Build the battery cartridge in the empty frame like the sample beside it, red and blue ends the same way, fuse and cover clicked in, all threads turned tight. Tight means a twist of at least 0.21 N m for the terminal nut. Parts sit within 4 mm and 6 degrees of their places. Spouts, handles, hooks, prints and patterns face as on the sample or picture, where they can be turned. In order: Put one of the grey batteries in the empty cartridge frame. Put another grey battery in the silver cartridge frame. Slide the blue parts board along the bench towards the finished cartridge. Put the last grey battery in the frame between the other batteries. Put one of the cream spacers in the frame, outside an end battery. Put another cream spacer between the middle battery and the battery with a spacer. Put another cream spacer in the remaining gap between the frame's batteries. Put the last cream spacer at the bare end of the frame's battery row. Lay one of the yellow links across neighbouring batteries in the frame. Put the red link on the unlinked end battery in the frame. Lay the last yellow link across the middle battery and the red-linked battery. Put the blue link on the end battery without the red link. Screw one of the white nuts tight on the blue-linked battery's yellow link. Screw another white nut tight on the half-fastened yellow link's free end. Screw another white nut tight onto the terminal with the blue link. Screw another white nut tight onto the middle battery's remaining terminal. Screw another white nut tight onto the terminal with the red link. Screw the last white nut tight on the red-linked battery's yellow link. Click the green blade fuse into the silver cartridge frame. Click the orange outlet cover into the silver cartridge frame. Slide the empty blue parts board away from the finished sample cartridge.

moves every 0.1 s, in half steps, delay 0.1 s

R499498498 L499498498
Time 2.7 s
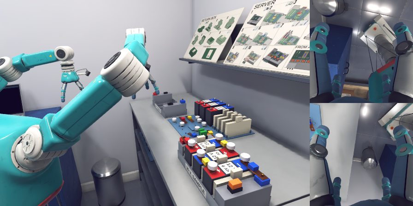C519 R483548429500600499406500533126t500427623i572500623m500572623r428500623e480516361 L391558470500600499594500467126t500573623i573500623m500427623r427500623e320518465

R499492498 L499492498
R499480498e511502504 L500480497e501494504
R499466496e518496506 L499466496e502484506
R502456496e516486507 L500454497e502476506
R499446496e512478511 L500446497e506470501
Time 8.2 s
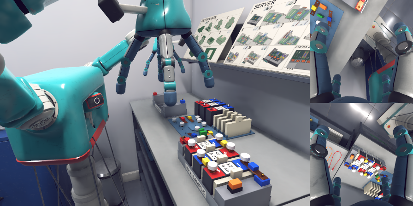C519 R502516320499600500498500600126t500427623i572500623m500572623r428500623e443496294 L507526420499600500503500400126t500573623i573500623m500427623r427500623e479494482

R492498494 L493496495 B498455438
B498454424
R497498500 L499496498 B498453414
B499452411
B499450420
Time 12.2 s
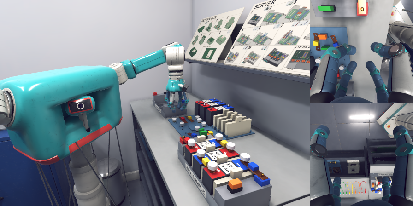C519 R429516287499600500553500585126t500427623i572500623m500572623r428500623e366496298 L520568428500600500450500413035t500529623i520500623m500480623r480500623e523513498

L543556584t500497499i494500498m500506498r507500498
L544556583t500487493i476500487m500524487r524500487
L544554583t500496500i500500501m500500501r501500500
L543554584500498500500t500489496i487500493m500513493r512500493
L543556584t500506504i510500505m500491504r490500505
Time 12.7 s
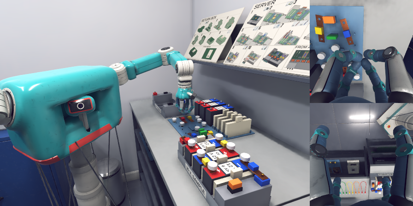C519 R429516287499600500553500585126t500427623i572500623m500572623r428500623e366496298 L532583450499600500451500413010t500515620i509500620m500491620r492500619e517519518

L543556584t500503503
L544554583
L542552580502498499500t500500501m500495502
L537548573
L526540554
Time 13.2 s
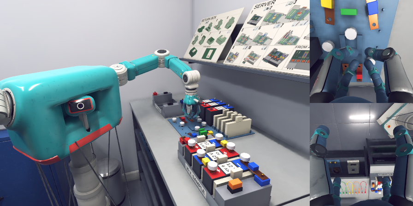C519 R429516287499600500553500585126t500427623i572500623m500572623r428500623e366496298 L544599472500600500453500412020t500517623i516500623m500484623r484500623e511523530

L515532531
L507518515
hold
hold
hold
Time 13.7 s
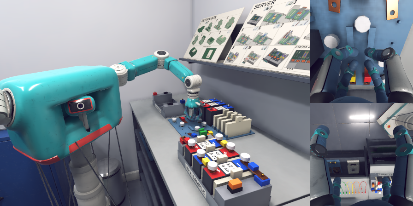C519 R429516287499600500553500585126t500427623i572500623m500572623r428500623e366496298 L547605478500600500453500412020t500517623i516500623m500483623r484500623e509525532

hold
hold
L499496498
hold
L497496500
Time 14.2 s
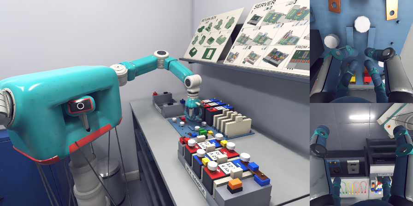C519 R429516287499600500553500585126t500427623i572500623m500572623r428500623e366496298 L547604477500600500453500412020t500517623i516500623m500483623r484500623e509525532

hold
hold
Lt500497500i496500500m500503500r503500500
L502500499500502500500t500495500i495500500m500505500r505500500
L503504497t500495500i494500500
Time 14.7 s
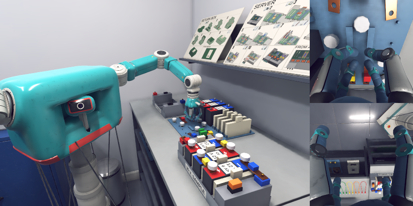C519 R429516287499600500553500585126t500427623i572500623m500572623r428500623e366496298 L547604477500600500453500412018t500516623i515500623m500484623r484500623e509525532

L503508495498504501500t500495500i494500500m500505500r505500500
L502508496t500495500i494500500m500505500r505500500
L502508499t500495500i494500500m500505500r505500500
L500508500t500495500i494500499m500505500r505500500
L500508500t500495500i494500499m500506500r506500500
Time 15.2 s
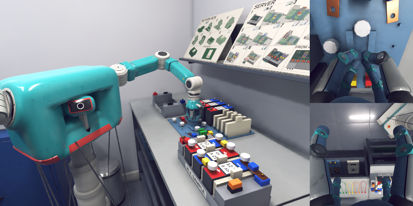C519 R429516287499600500553500585126t500427623i572500623m500572623r428500623e366496298 L548607476499600500451499413004t500508623i508500624m500491624r491500624e510526531

L500510500t500495500i495500499m500506500
L498510501t500495497i491500496m500508496r508500496e503496495
L497510500t500493496i490500495m500509495r509500495e503496495
L499508498e502502499
L498508501t500493497m500509496r509500496
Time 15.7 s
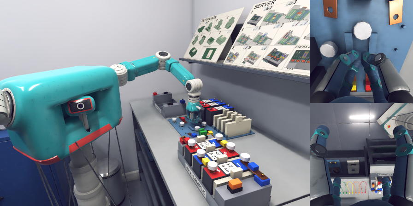C519 R429516287499600500553500585126t500427623i572500623m500572623r428500623e366496298 L548610476499600500451499413000t500507624i507500625m500493624r493500624e511526530

L500508503
L498510501
L500510500m500508496r508500496
L500508500
L498506501i491500495m500508495
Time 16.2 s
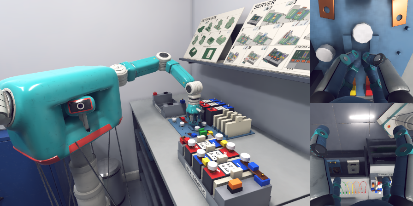C519 R429516287499600500553500585126t500427623i572500623m500572623r428500623e366496298 L548613476499600500451499413000t500507624i507500625m500493625r493500625e512528530

L498504501t500494496
L498504501
L500504500
L499504498i492500496
L498498501t500494497
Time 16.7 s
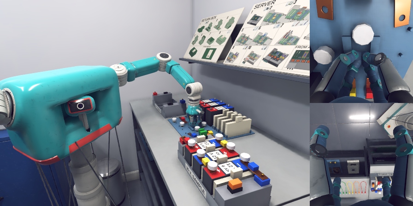C519 R429516287499600500553500585126t500427623i572500623m500572623r428500623e366496298 L548614476499600500451500413000t500507624i506500625m500493624r493500625e512529529

Lt500495497m500507496
L500498500r507500496
Li493500496
hold
hold
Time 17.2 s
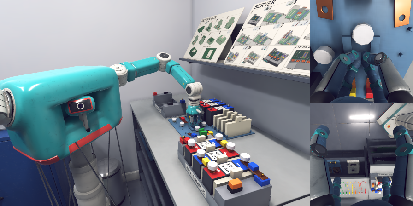C519 R429516287499600500553500585126t500427623i572500623m500572623r428500623e366496298 L548614477499600500451499413001t500507624i507500625m500493624r493500624e512529529

L497498500
L496500498
L494502499t500495497
L492502499500502500500i493500496
L490502498
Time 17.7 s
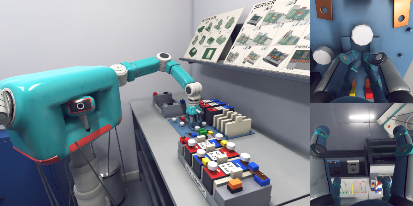C519 R429516287499600500553500585126t500427623i572500623m500572623r428500623e366496298 L548615476500600500451500413001t500507624i507500624m500493624r493500624e512529530

L489502499r506500496
L486500499t500484490i477500484m500523484r522500484
L482500497t500471476i461500461m500538461r538500462
L479500496t500464462i456500438m500544439r543500440
L475500495t500465463i456500439m500543441r543500441
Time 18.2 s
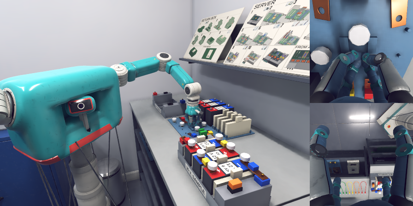C519 R429516287499600500553500585126t500427623i572500623m500572623r428500623e366496298 L547615476501600500451500413000t500505622i505500623m500495623r495500623e512528530

L472500494r543500442
L469500494t500466464m500543442
L468502492t500466465i456500440
Lt500465465
L468502492
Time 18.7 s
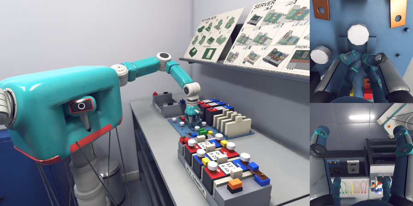C519 R430516287499600500553501585126t500427623i572500623m500572623r428500623e366496298 L547615476502600500451501413000t500504622i505500623m500495622r496500622e511528531

hold
hold
hold
L468504492
L465506492
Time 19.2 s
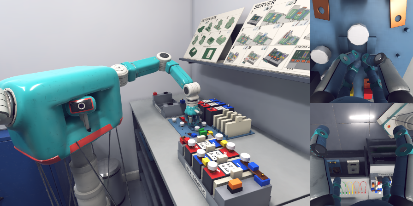C519 R430516287499600500553501585126t500427623i572500623m500572623r428500623e366496298 L547614476502600500451501413000t500504622i505500623m500495622r496500622e511528531

L464506491
L461506490
L458506490
L457506489
L454506488
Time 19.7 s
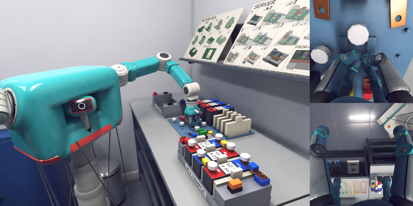C519 R430516287499600500553501585126t500427623i572500623m500572623r428500623e366496298 L547614476503600500451502413000t500504622i505500623m500495622r496500622e511528531

L451506488
L450506486
L492492499500500500500
hold
hold
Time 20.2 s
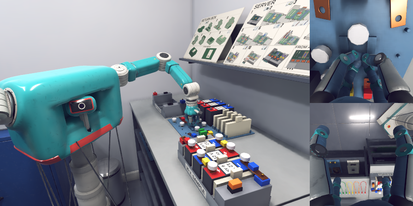C519 R429516287499600500553500585126t500427623i572500623m500572623r428500623e366496298 L547614476504600500451502413000t500504622i505500623m500495622r496500622e511528531

L496500501500500500500
hold
hold
L501484502500500503500t500465466i456500441r543500443
L504464502t500474477i462500459m500536461r536500461
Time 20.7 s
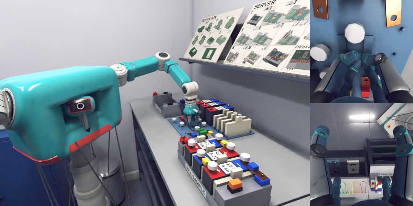C519 R429516287499600500553500585126t500427623i572500623m500572623r428500623e366496298 L545613476504600500451502413000t500504622i505500623m500495622r495500622e511528531

L513440503503500497500t500497494i485500485m500514487r513500487
L522426505506500488500t500525501i517500499m500481500r481500500
L536422507507500477500t500542501i543500500m500457501r457500501
L547426511509500470500
L558436514508500472500t500525500
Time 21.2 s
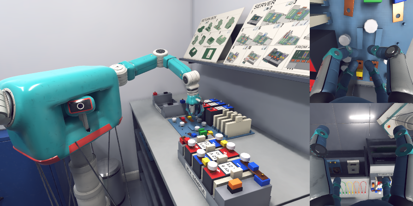C519 R429516287499600500553500585126t500427623i572500623m500572623r428500623e366496298 L552597477515599504452511413045t500532624i525500623m500474624r474500624e508522533

L565448517508500481500
L559464516504500489500
L544480513
L523490509
hold
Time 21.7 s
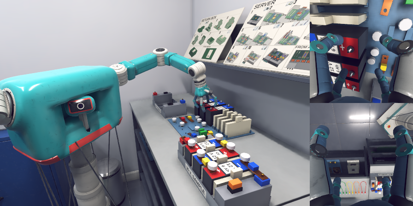C519 R429516287499600500553500585126t500427623i572500623m500572623r428500623e366496298 L567587481527596508453520414083t500548623i548500623m500452623r452500623e509521532

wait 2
L500498500
hold
L500498497 B500500501
R501498502 L501498494500502500500 B500500503
R504498502 L502498493 B499500506
R510498502500498500500 L504498492 B498500510
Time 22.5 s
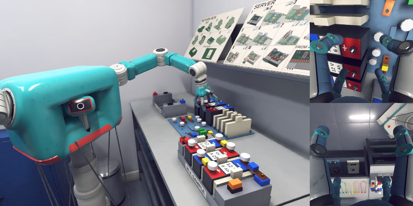C519 R429516287499600500553500585126t500427623i572500623m500572623r428500623e366496298 L567587480527596508453520414083t500548623i548500623m500452623r452500623e509521531

R512496506500496500500 L502496490500502500500 B498500514
R512496508500496500500 L504496486 B498501517
R513498507500496500500 L510498481500504500500 B498501519
R511498504 L514498473500504500500 B497502521
R509496505500498500500 L516496466500506500500 B496502522
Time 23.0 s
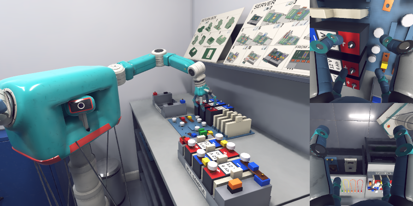C519 R438516289499600500546500589126t500427623i572500623m500572623r428500623e374495297 L566587484526596509455520413083t500548623i548500623m500452623r452500623e506522533

R508496506 L518496462499506498500 B496503524
R506498508500498500500 L518496462499508498500e525502467 B496504527
R508498506 L520498458500508500500 B496505527
R507498505 L522498454500508500500 B496505528
R505498506 L522498454500508500500 B496506528
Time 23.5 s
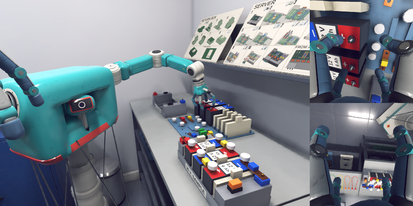C519 R449516294499600500538500592126t500427623i572500623m500572623r428500623e385495295 L565587486526596509456520412083t500548623i548500623m500452623r452500623e502523533

R501498507499498498500 L523496453500508500500 B496507527
L522496451500508500500 B496508526
R496496501500500500500 L519498451500510500500 B495509525
R494496502 L519498454500510500500 B495510524
R493496504500502500500 L517496458499508498500 B496511523
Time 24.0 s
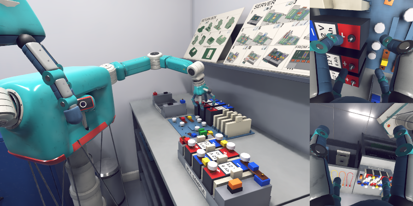C519 R459516299499600500530500595126t500427623i572500623m500572623r428500623e394494294 L566587486526596509456520412083t500548623i548500623m500452623r452500623e500526530

R495498504 L518496465500506497500 B497512521
R493498501500502500500 L517498463502506499500 B496512516
R487498497500502500500 L515498465500506500500 B496513512
R482496497502504499500 L509494470500506500500 B497513511
R486496499 L508496481500504500500 B498514508
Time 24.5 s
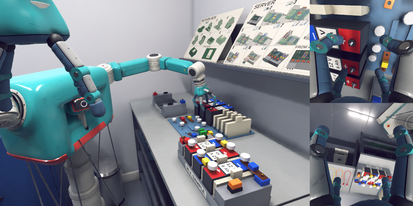C519 R463516302499600500526501597126t500427623i572500623m500572623r428500623e399495293 L566587484526596509456520413083t500549623i548500623m500452623r452500623e498528527

R487498497500502500500 L506498482500504500500
R483498495500502500500 L505496483499504498500
R482496494500504500500 L503494485
R489496496 L502498490500502500500
R496498498 L503500495
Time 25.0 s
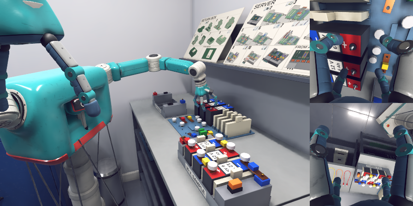C519 R462516302499600500527500596126t500427623i572500623m500572623r428500623e398495292 L567587482527596508454520413083t500549623i548500623m500452623r452500623e498528524

L500498497
hold
hold
hold
L507504502 B500500500
